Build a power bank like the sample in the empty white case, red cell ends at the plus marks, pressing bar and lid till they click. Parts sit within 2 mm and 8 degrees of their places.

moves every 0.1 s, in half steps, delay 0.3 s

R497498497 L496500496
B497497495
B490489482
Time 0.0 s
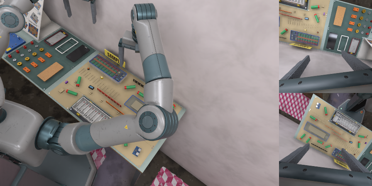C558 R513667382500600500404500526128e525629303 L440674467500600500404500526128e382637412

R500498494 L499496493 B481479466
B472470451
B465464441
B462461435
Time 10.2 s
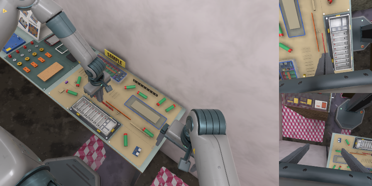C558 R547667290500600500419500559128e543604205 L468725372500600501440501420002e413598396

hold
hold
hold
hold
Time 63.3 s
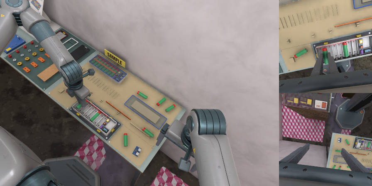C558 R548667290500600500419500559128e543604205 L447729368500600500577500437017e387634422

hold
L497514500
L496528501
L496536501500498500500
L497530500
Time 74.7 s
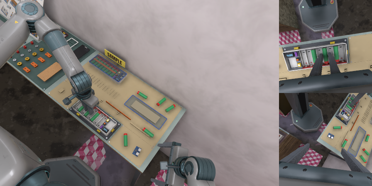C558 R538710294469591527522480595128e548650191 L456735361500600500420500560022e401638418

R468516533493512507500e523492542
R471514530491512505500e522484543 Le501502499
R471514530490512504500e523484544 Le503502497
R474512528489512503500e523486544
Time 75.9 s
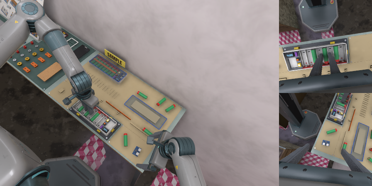C558 R527717307467592520541494591128e557649208 L456735361500600500420500560022e401638418

R494502503494508497500
R497500503494506497500
R496500501494506497500
Re504484513
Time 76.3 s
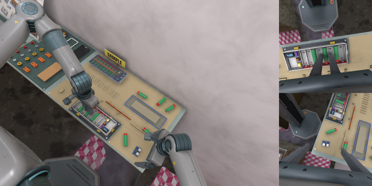C558 R526718308469593518545498589128e558646212 L456735361500600500420500560022e401638418

hold
R497498500499502499500
R497498500499502499500
hold
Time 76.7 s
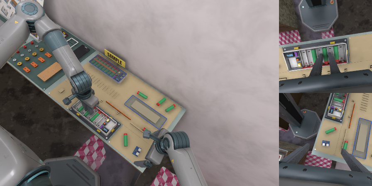C558 R526718309471594516548500588128e558643214 L456735361500600500420500560022e401638418

hold
hold
hold
hold
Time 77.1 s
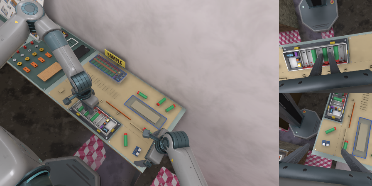C558 R526719309471595516549500587128e558643215 L456735361500600500420500560022e401638418

R496496498
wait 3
R478502512500500500460 L496472498
R464510523500500500460 L491444503
R463534525500500500460 L473414518
R473560518500500500460 L447402537e418430515
R483570508500500500460 L415412561e371438526
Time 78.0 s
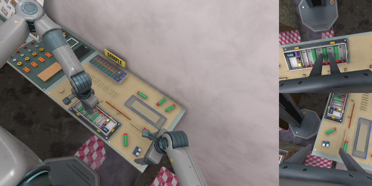C558 R525719309471594516549500587095e559643215 L456733361499600500420499560022e401637418

R490564501500500500464 L386434581e339460528
R494544500 L367462593500500500500e313488529
L359480598e303506519
L356492601e296518506
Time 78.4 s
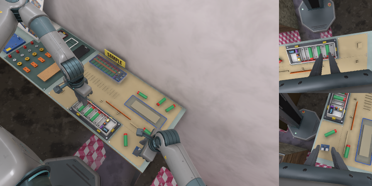C558 R521728312471594516549500587031e561644221 L448719368500600500420500560022e389627420

L356496601e294524492
L357502600e297530478
L360504600e309536464
L372510592e333538458
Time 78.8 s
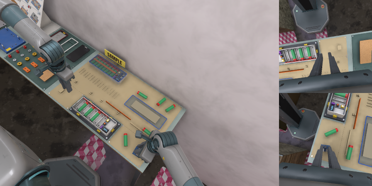C558 R520732312471594516548500587019e561645223 L426716384501600500420501560022e358626424

L388514579
L412520561
L435522545
L460518527
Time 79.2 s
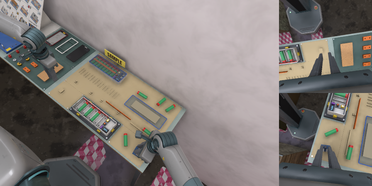C558 R520732312471594516549500587019e561645222 L405716399501600500420501560022e326632419

hold
L493504504
hold
hold
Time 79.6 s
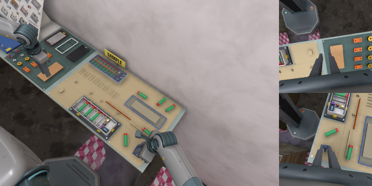C558 R520732312471595516549500587019e561645222 L394720406500600500420500560022e311638414

hold
hold
hold
R500498497 L500498497
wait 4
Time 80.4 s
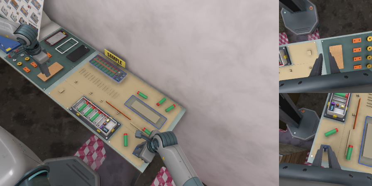C558 R520732312471595516549500587019e561645222 L394720407500600500420500560022e311638414

R493508501
R486518505
R481526509
R481528509e506500533
R486524508
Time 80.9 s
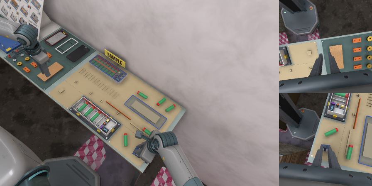C558 R520732312471595516549500587019e561646222 L394720406500600500420500560022e311638414

R491516503
R497510500501502499500
R497506497
hold
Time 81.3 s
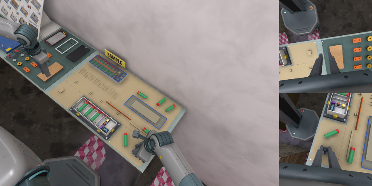C558 R518736314471595515549501587019e562646226 L394720407500600500420500560022e311638414

R499502499500500500500
R499500499
R499500499500500500481
R499498499
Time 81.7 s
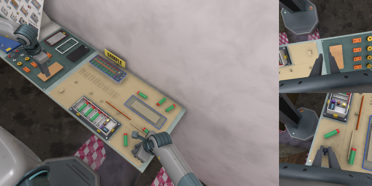C558 R517738314472595516549500587019e562646227 L394720406500600500420500560022e311638414

hold
hold
hold
hold
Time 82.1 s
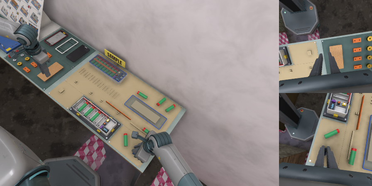C558 R517738314472595516549500587009e562646227 L394720407500600500420500560022e311638414

R496474501
R490452507
R467434526500502500500
R442434549500506500500
R416450574500508500500e511460616
R397470589500510500500
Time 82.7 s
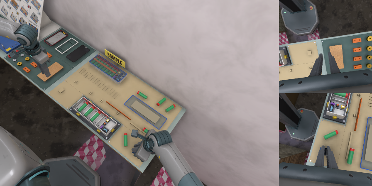C558 R516733315472595516550500587009e562645227 L394720406500600500420500560022e311638414

R386486598500512500500
R384494599501512501500e490480675 L499500499
R393500588501510501500e483488659
R409504575501510501500e480494635
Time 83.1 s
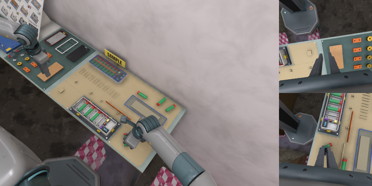C558 R504727327473595517553500585009e563640241 L394720407500600500420500560022e311637414

R429512556e482506603
R448518541501506501500e482512580
R468514525
R484508512
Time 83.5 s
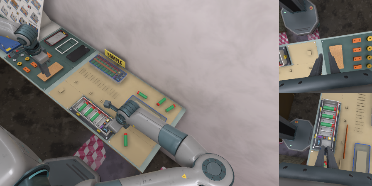C558 R487727342474595518559501581009e561637272 L394720407500600500420500560022e311637414

hold
hold
hold
hold
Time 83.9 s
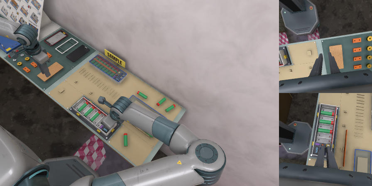C558 R483729345474595519560500580009e559638278 L394720407500600500420500560022e311637414

hold
hold
R502500496
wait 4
R501508499
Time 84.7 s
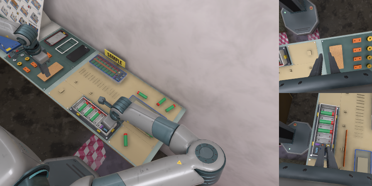C558 R483730345474595519560500580009e559638278 L394720407500600500420500560022e311637414

R501518499
R500520497
R500514497503500500500
R499510499
R499510499
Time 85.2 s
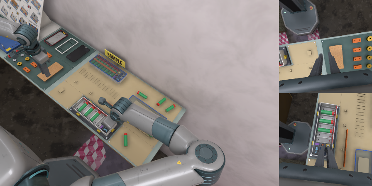C558 R483732345474595519560500580009e560640278 L394720407500600500420500560022e311637414

hold
hold
R500500497
hold
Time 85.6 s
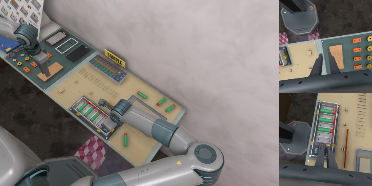C558 R483733345474595520560500580009e560641278 L394720407500600500420500560022e311637414

hold
R500500497500500500510
R500498497500500500506
hold
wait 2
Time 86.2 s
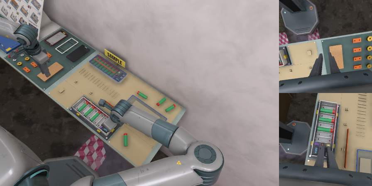C558 R483734345474595520560500580019e560642278 L394720407500600500420500560022e311637414

hold
R502474496500502500500
R509452492497510497500
R532442473490536490500e499446479
R558450448481564483512e498440474
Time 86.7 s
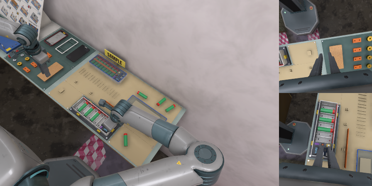C558 R483734345474595520560500580015e560642278 L394720407500600500420500560022e311637414

R580468427472588479500e499446467
R591486419467598479500e501462469
R591508422467598482500e504480472
R582528430468588486500e505498479
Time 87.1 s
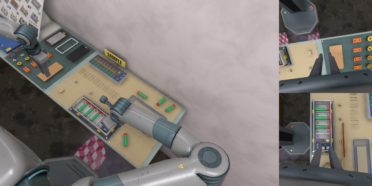C558 R489726340483597518576501565027e560635275 L394720407500600500420500560022e311637414

R559544446475564491500
R536550466483540494500
R519538482492520497500
hold
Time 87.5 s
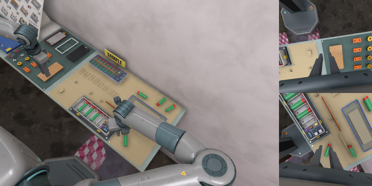C558 R502727329498600505598501520027e560631269 L394720407500600500420500560022e311637414

hold
hold
R499500499
hold
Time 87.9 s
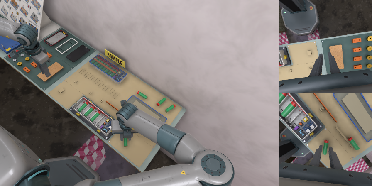C558 R506733326500600500600500507027e561634269 L394720407500600500420500560022e311637414

R499500499
R500510497
R500520497
R500526497
R500524497
hold
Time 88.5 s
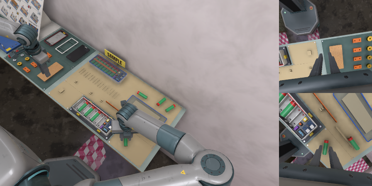C558 R506733326500600500600500507027e561635269 L394720407500600500420500560022e311637414

R500508497500500500483
hold
R499500499
hold
